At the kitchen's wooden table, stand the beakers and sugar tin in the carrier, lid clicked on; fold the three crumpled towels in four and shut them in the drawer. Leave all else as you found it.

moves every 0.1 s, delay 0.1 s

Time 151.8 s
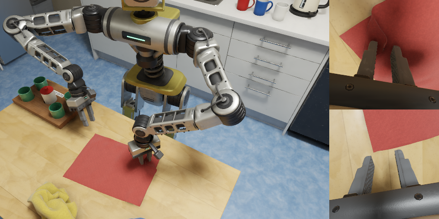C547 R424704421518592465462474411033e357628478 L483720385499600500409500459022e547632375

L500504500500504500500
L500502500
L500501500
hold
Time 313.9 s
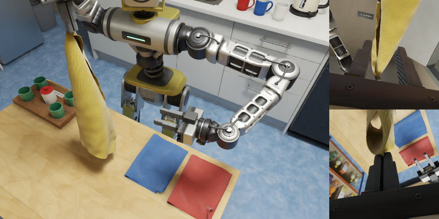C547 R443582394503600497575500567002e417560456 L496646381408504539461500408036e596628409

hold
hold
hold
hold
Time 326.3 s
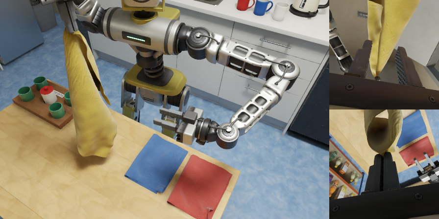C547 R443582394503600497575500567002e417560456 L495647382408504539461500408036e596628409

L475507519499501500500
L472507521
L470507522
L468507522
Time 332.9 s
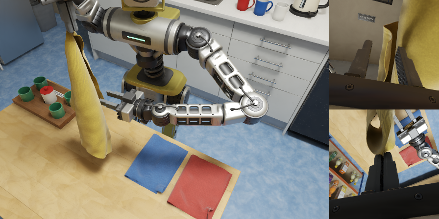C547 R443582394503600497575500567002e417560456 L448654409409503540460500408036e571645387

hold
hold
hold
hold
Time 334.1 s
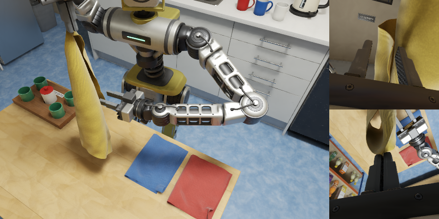C547 R443582394503600497575500567002e417560456 L448654409409503540460500408036e571645387

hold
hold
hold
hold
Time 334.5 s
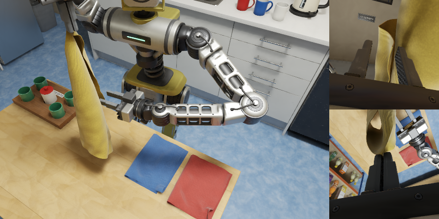C547 R443582394503600497575500567002e417560456 L448654409409503540460500408036e571645387

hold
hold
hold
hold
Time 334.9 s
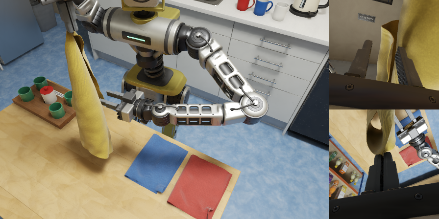C547 R443582394503600497575500567002e417560456 L448654409409503540460500408036e571645387

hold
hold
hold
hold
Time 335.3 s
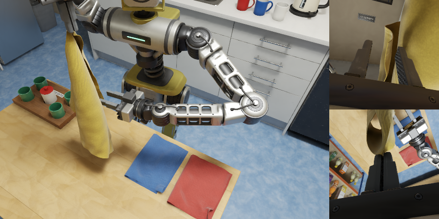C547 R443582394503600497575500567002e417560456 L448654409409503540460500408036e571645387

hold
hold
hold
L497500502
L493500504
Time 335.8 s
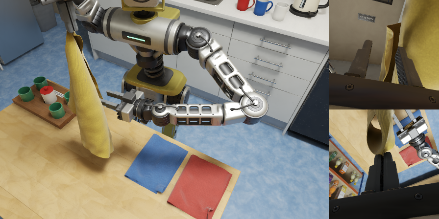C547 R443582394503600497575500567002e417560456 L448654409409503540460500408036e571645387

L491501506
L492501505500499500500
hold
L499500501
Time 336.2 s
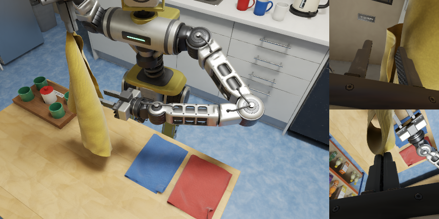C547 R443582394503600497575500567002e417560456 L445654411408503540460500408036e567646386

hold
hold
hold
hold
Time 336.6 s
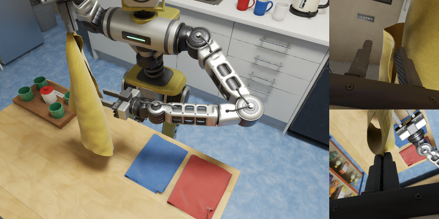C547 R443582394503600497575500567002e417560456 L445654412408503540460500408036e567646386

hold
L500500500500500500463
hold
hold
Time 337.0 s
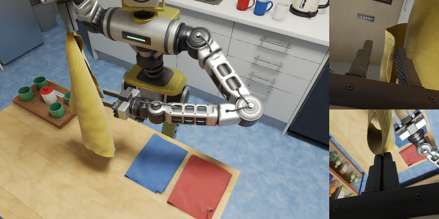C547 R443582394503600497575500567002e417560456 L445654412408503540460500408006e567646386

hold
hold
hold
hold
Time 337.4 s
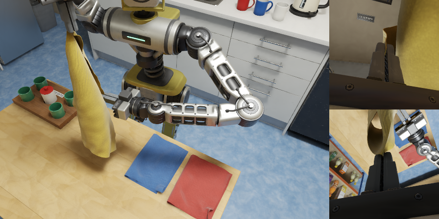C547 R443582394503600497575500567002e417560456 L445654412408503540460500408002e567646386

hold
hold
hold
hold
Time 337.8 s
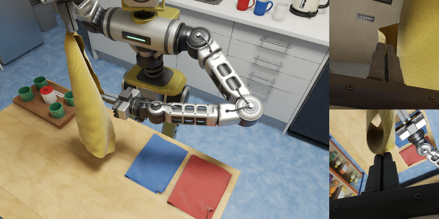C547 R443582394503600497575500567002e417560456 L445654412408503540460500408002e567646386

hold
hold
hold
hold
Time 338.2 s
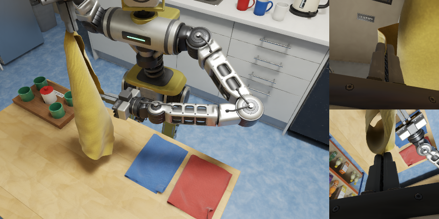C547 R443582394503600497575500567002e417560456 L445654412408503540460500408002e567646386

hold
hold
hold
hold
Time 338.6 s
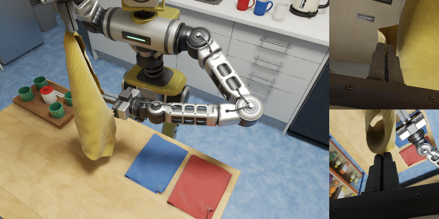C547 R443582394503600497575500567002e417560456 L445654412408503540460500408002e567646386

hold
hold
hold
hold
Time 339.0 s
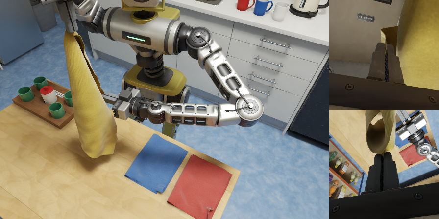C547 R443582394503600497575500567002e417560456 L445654412408503540460500408002e567646386

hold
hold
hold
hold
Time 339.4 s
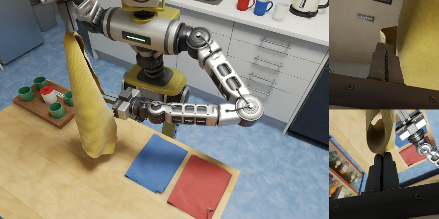C547 R443582394503600497575500567002e417560456 L445654412408503540460500408002e567646386

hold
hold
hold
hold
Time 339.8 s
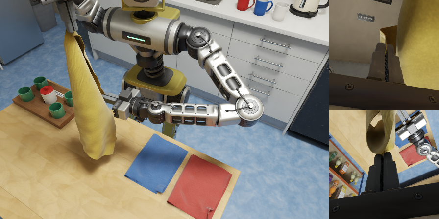C547 R443582394503600497575500567002e417560456 L445654412408503540460500408002e567646386

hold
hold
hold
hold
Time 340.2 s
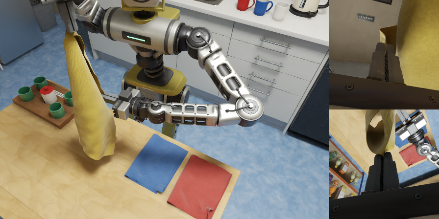C547 R443582394503600497575500567002e417560456 L445654412408503540460500408002e567646386

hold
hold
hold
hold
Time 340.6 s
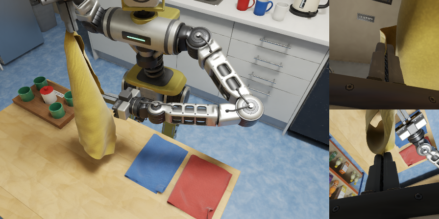C547 R443582394503600497575500567002e417560456 L445654412408503540460500408002e567646386

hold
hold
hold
R499500503499500499500 L503497499499500499500
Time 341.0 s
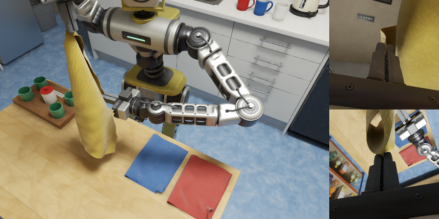C547 R443582394503600497575500567002e417560456 L445654412408503540460500408002e567646386

R497500506499499499500 L507493498499500497500
R496500510499497499500 L512489497498500496500
R495501512498496498500 L515486496498500494500
R494502514497495497500 L519483495497500492500
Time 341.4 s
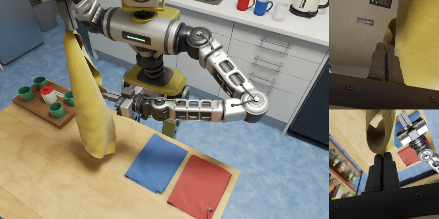C547 R442583398506600494572500569002e412559461 L450650410409510539461500408002e572637386

R492502517497493497500e480496521 L522479495496500491500
R491503519498493497500 L525477495496501490500
R491504519498493497500 L526476494496501490500
R490506518498494497500 L525476494496500490500
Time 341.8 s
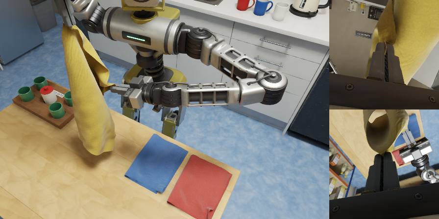C547 R439584405510599491565500576002e405558468 L459641408411523539460500408002e579624389

R489507517498495498500 L524475493496500490500
R489508517499495498500 L524474493495501488500
R489509517499496498500 L523473493494502486500e506478511
R489510516499496498500 L521472494494502485500e500478506
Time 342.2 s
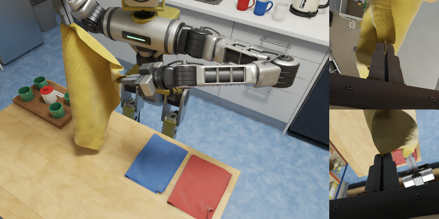C547 R434587413514598490559500581002e396560477 L470630405416541537460500408002e586615397

R488510517499495498500 L519470494494502485500
R489510516499495498500 L518471494494502485500
R489510516499496499500 L516472494493502485500
R489511516499497499500 L512474495493502485500
